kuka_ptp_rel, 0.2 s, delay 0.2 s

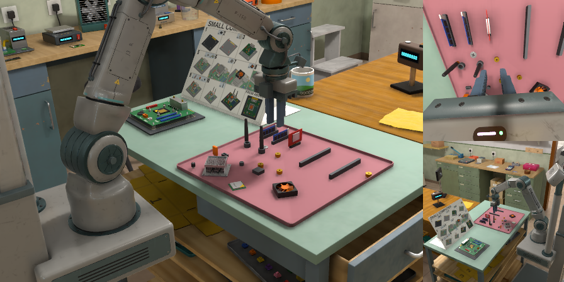R joints -13 24 -20 101 10 56 -17, 555 -20 109, 0 1 -100, 10 -99 -1, 25. Torso joints 413. Base. Camera -264 -983 626, 49 77 -41, 83 -56 -6

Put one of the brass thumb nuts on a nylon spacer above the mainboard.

PTP_REL {A1 0.67, A2 1.82, A3 0.79, A4 0.94, A5 0.61, A6 -2.64, A7 -1.55}
